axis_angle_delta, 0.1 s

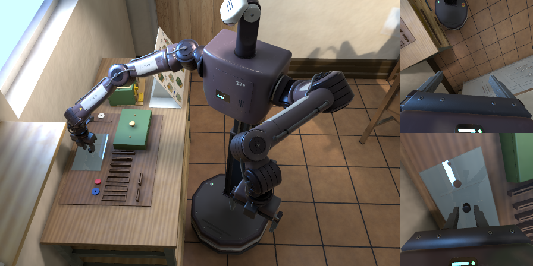R 407 -639 905, -4 -2 -100, -26 96 -1, 35. L 546 285 1404, 0 0 -100, 0 100 0, 110. Base. Camera 966 382 2266, -53 -34 -77, -53 85 -1

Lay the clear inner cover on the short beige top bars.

right position: 0.0 -0.1 -1.1; rotation: -0.95 -0.29 -0.10 0.1
left position: 0.0 0.0 0.0
base: 0.0 0.0 0.0
